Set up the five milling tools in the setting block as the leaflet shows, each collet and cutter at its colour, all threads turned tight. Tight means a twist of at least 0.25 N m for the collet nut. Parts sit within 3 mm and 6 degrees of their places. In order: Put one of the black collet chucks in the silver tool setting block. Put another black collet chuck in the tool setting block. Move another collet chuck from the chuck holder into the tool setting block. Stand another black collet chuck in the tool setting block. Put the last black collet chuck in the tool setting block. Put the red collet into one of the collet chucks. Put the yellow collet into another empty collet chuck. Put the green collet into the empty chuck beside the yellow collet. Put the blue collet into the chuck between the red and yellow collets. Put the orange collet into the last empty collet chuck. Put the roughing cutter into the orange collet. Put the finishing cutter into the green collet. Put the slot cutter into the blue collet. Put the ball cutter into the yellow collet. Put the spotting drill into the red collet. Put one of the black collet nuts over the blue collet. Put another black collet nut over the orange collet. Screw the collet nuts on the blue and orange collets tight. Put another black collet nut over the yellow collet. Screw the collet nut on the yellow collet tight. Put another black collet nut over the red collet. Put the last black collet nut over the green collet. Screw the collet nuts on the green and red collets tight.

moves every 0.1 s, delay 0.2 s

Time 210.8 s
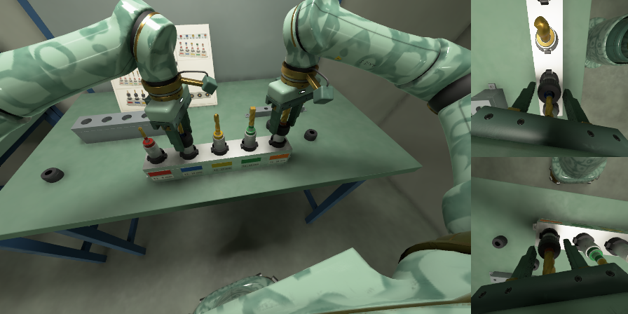C551 R533572333500600501427501432054e600536312 L468573321500600500508500400054e411531277

R500499500500444500500 L500499499499443500500
R500499500499447500500 L500500499499448500500e503514502
R500500500500467500500 L500499499500467500500
R500500499500488500500 L501500499
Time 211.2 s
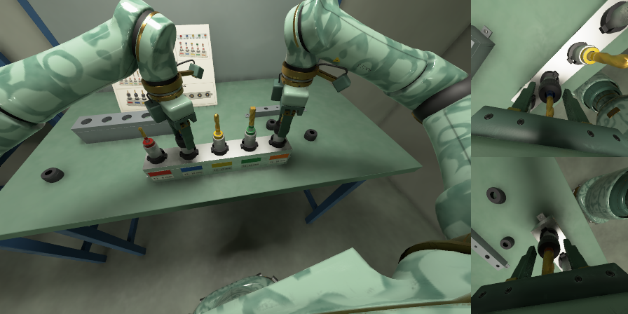C551 R533572333500600501499501400054e598541313 L468572321500600500578500438054e412536278

L501499499500498500500
hold
L500500500
R500500500500500500460 L500500500500501500460
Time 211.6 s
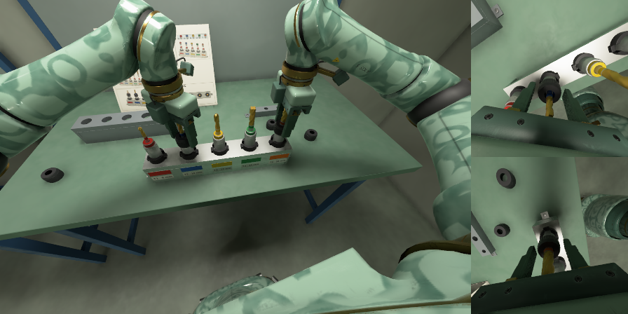C551 R533572333500600501510501401054e598542313 L468572321500600500585500447054e412537278

R500500500500500500460 L500500499500501500460
R500499499500500500460 L500499499500500500460
R500499499500500500490 L500499499500500500490
R500499499500500500490 L500499499500500500490
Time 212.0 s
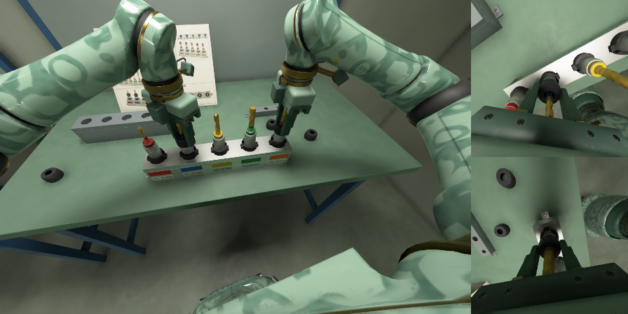C551 R533572333500600501510501401040e598542313 L468573321500600500585500447040e412537278

R500499499500501500490 L500499499500500500490
R500499499500504500500 L500499499500504500500
R500499499500523500500 L500499499500523500500
R500499499500544500500 L500499499500544500500
R500499499500555500500 L500499499500554500500
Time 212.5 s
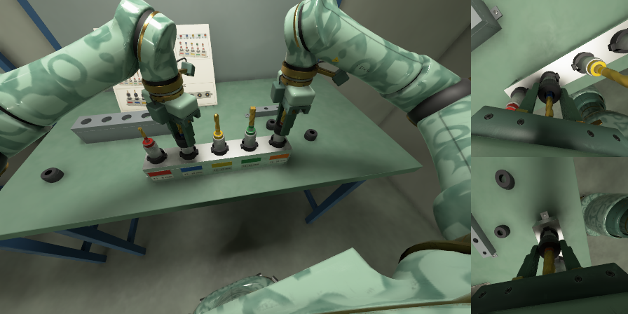C551 R533572333500600501496501400040e598541313 L468573321500600500576500435040e412536278

R500499499500557500500 L500499499500556500500
R500499499500556500500 L500499499500557500500
R500499499500556500500 L500499499500557500500
R500499499500557499500 L500499499500557500500
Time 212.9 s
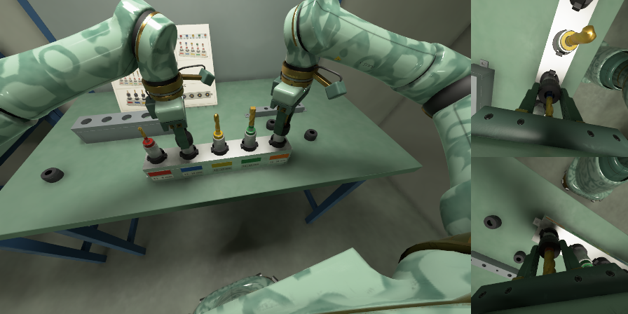C551 R533572333500600501425500434040e600535311 L469573321500600500505500400040e411530277

R500499499500557499500 L500499499500556500500
R500500499500556500500 L500499499500556500500e499492498
R500500498500556500500 L500499499500557500500
R500499498500557500500 L500499499501557500500
